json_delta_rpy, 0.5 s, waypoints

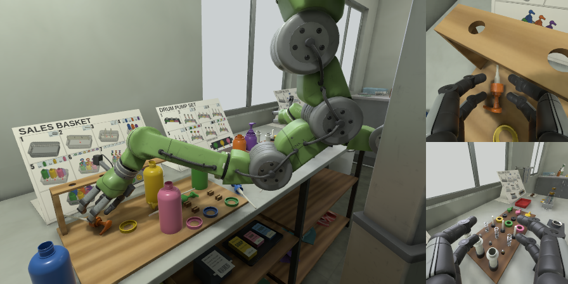R 627 -110 1036, 90 -36 -24, -37 -93 0, 68, tips 18 -42 147, 18 42 147, -18 42 146, -18 -42 147. L 235 678 899, 16 59 -79, 86 -47 -18, 36, tips 19 26 146, 18 -26 146, -18 -26 146, -18 26 146. Base. Camera -375 493 1276, 92 -22 -31, -23 -97 0

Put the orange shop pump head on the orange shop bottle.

{"right": {"position": {"x": 0.4, "y": 0.6, "z": -0.2}, "grip": 0.55, "index": {"index_x": 0.0, "index_y": 0.1, "index_z": 0.0}, "middle": {"middle_x": 0.0, "middle_y": 0.4, "middle_z": 0.0}, "ring": {"ring_x": 0.0, "ring_y": 0.3, "ring_z": 0.0}}, "left": {"position": {"x": 5.2, "y": 15.8, "z": -20.6}, "rotation": {"roll": -0.8, "pitch": 0.2, "yaw": 0.4}, "grip": 0.30, "thumb": {"thumb_x": 0.0, "thumb_y": 1.2, "thumb_z": 0.6}, "index": {"index_x": 0.0, "index_y": -0.7, "index_z": 0.6}, "middle": {"middle_x": 0.0, "middle_y": -1.4, "middle_z": 0.6}, "ring": {"ring_x": 0.0, "ring_y": 1.4, "ring_z": 0.6}}}
